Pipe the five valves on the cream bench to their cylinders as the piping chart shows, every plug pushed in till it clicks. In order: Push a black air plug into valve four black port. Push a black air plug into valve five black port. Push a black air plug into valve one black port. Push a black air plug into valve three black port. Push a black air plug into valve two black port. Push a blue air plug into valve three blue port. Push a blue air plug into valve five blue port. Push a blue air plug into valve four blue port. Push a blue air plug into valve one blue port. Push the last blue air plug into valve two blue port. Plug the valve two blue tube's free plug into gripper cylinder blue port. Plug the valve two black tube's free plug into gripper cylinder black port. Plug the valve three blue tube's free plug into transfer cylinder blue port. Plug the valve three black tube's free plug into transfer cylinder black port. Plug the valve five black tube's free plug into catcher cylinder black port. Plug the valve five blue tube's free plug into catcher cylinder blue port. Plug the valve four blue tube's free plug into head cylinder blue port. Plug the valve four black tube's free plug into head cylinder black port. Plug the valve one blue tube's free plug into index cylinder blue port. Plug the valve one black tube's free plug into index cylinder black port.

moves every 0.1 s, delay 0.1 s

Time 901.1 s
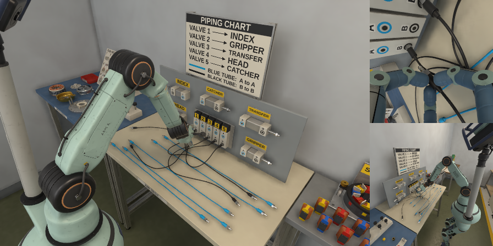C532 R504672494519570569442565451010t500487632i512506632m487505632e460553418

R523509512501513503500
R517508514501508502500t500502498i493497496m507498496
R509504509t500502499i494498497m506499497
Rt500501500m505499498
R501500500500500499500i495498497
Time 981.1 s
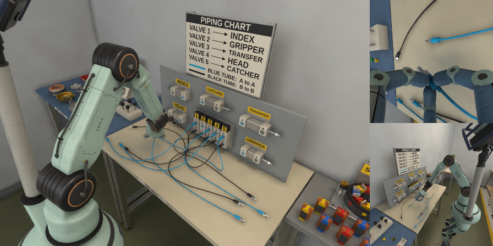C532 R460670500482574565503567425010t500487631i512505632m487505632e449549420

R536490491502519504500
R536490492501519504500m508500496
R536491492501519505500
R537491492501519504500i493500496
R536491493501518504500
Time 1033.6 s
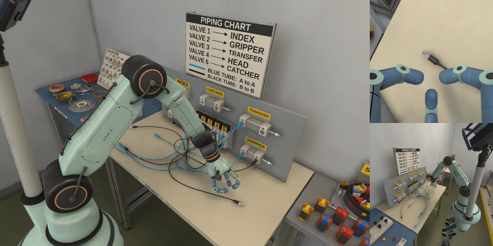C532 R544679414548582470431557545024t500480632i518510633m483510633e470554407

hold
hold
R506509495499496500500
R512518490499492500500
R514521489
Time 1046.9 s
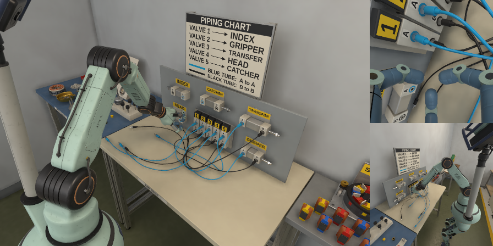C532 R493664513562568539443573463024t500480633i517510633m483510633e440554431

R491506514
R497502505
R500500500
hold
hold
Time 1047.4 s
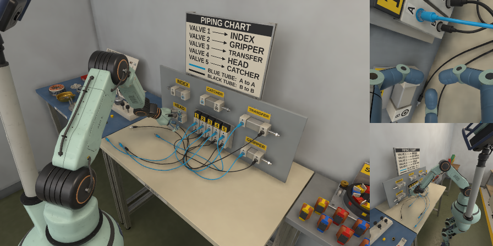C532 R489667518566563541446577466024t500480633i517510633m483510633e437559438

hold
Rt500503501i500500502m500500502
Rt500516505i502503511m497502511
Rt500533506i496501518m502498518
Rt500545498i495501518m503498518
Rt500538491
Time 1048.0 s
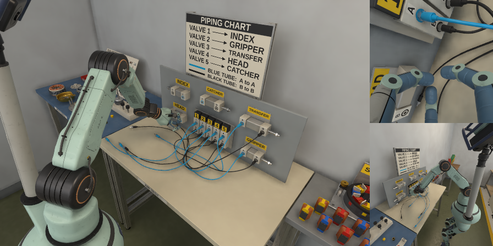C532 R489667518566563541446577466016t500503641i519513648m480511648e437559438

Rt500522490i495499504m504497504
Rt500506496i495499500m504497501
Rt500498502i496498499m503498499
Rt500495503i490493490m510495490
Rt500481511i495494476m506497476
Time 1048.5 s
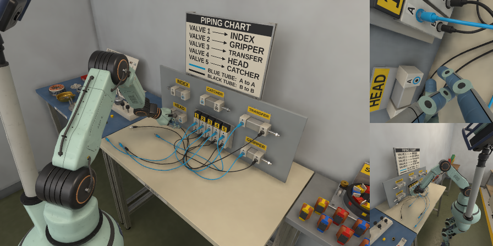C532 R489667518566563541446577466025t500530633i511511654m486507654e437559438

Rt500476512i504498462m498502461
Rt500479509i511504463m491507464
Rt500483508
Rt500489506i501503489m500503489
Rt500492503i502501497m498501496
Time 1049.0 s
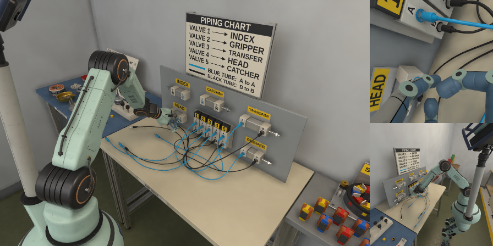C532 R489667518566563541446577466012t500506644i515509610m485509611e437559438

Ri501501498
R506505505t500495502i501501498
R515514515501500499500
R521525521
R522532522
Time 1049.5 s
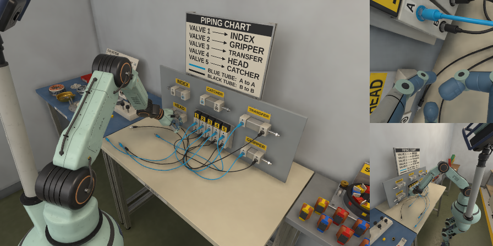C532 R493671522566563541447578467010t500500647i516510608m483509608e439563440

R519532520
R516529516
R511525511
R506523506
R502519502
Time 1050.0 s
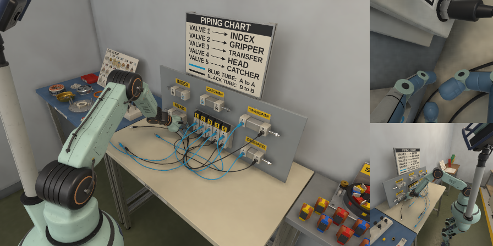C532 R502686531566563541447578467010t500500647i517510608m483509608e444580449

R499513499
R495507495
R490504490
R487502487t500502499
R485502485t500503498m500501500
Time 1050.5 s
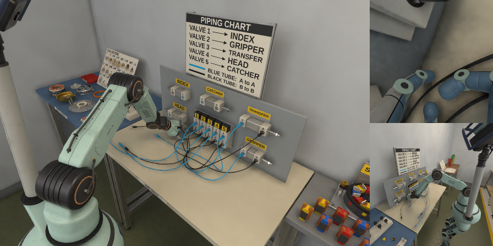C532 R499691528566562542447578467011t500497648i517509608m483509608e445583451

R484502484t500504498
R484502483
R484502483t500505498
R484502484
R485502485t500506497
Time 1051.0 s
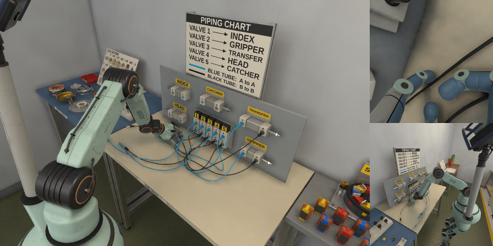C532 R491691520566562542447578467011t500498648i517509608m483509608e441578449

R487502486
R491499490t500506496m501501500
R495492495t500507496
R495480495
R490468489t500500501m500499500
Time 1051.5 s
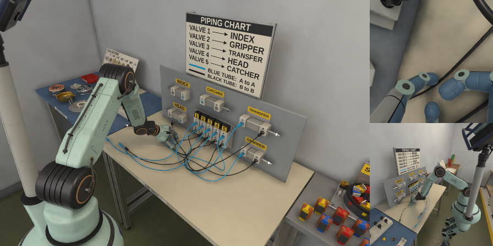C532 R486688515566562542447578467012t500504644i517510608m484510608e439573448

R486462486t500497502
R487463487t500496502
R489465489
R491466490
R491465490
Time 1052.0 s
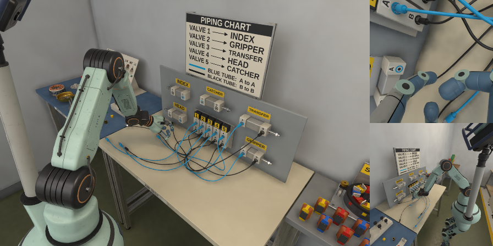C532 R480669508566562542447578467010t500501646i517510608m484509608e434558437

R490466489
R492473492
R497488497
R500498500
hold
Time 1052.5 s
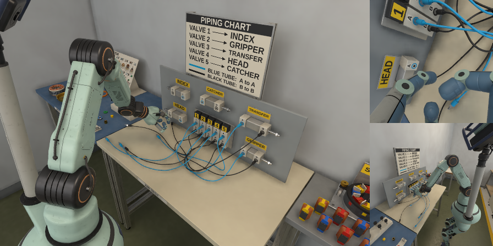C532 R477656504566562542447578467010t500500646i517510608m484509608e430547426

hold
hold
hold
Rt500494502i501500505m499501505
Rt500473508i510506523m490506523
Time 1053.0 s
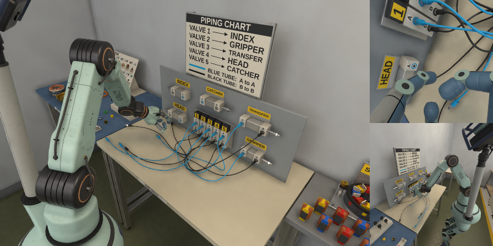C532 R477657505566562541447578467010t500500647i517510609m484509608e430547427

Rt500449508i531518538m468518538
Rt500433500i546526532m454526532
Rt500450495i541524516m459524516
Rt500467491
Ri512507498m488507498
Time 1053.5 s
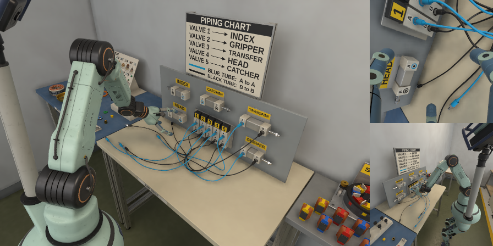C532 R477657505566562541447578467129t500428651i563537649m437536648e430547427

hold
hold
Rt500499500
hold
hold
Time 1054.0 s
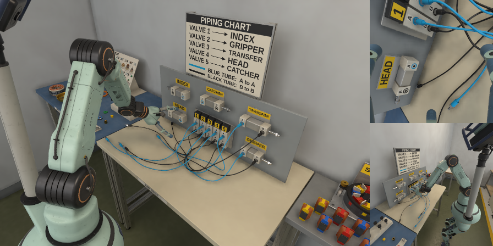C532 R477657505566562541447578467142t500418646i571541647m430541647e430547427

hold
hold
hold
hold
hold
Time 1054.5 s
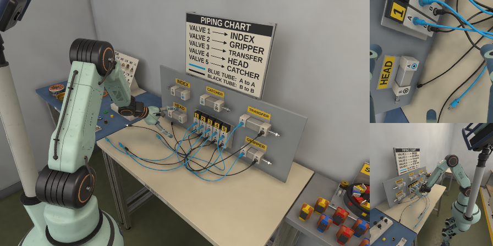C532 R477657505566562541447578467142t500418647i571541647m430541647e430547427

hold
hold
hold
hold
hold
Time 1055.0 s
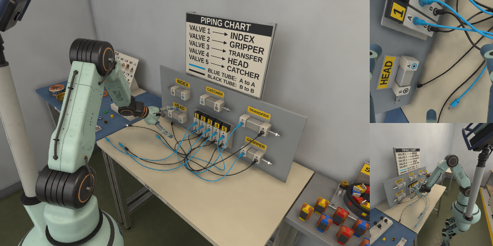C532 R477657505566562541447578467142t500418647i571541647m430541647e430547427

hold
hold
hold
hold
hold
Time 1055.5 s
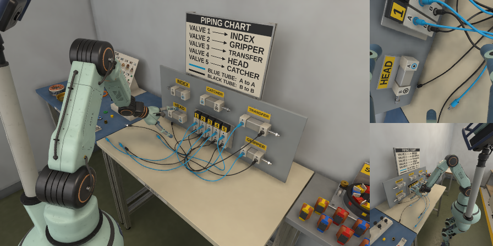C532 R477657505566562541447578467142t500418647i571541647m430541647e430547427

hold
hold
hold
hold
hold
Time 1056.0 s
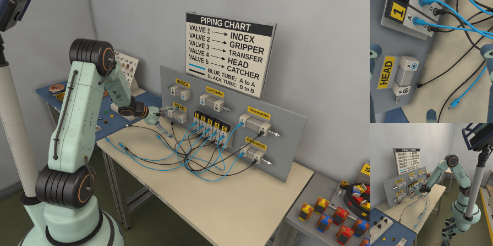C532 R477657505566562541447578467142t500418647i571541647m430541647e430547427

Rt500502501i499500500
Rt500524508i489495505m506496503
Rt500557510i475488509m525485509
Rt500584498i455478509m544474510
Rt500589477i457479505m546473506
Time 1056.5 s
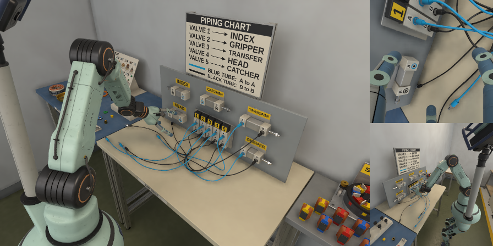C532 R477657505566562541447578467102t500456657i556534653m442533652e430547427

Rt500558476i464482500m531482501
Rt500527484m514491499
Rt500507495i493496499m508495499
Rt500498502i496496496m508495495
Rt500487508i496495483m509495481
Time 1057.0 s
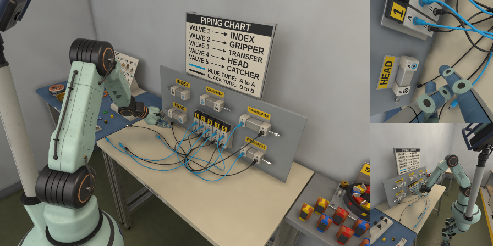C532 R477657505566562541447578467031t500529634i515514655m481510656e430547427

Rt500479510i500496463m506497463
Rt500479509i505499458m495504458
Ri507503470m493505474
Rt500487507i500503486
Rt500491503i502502497m498502495
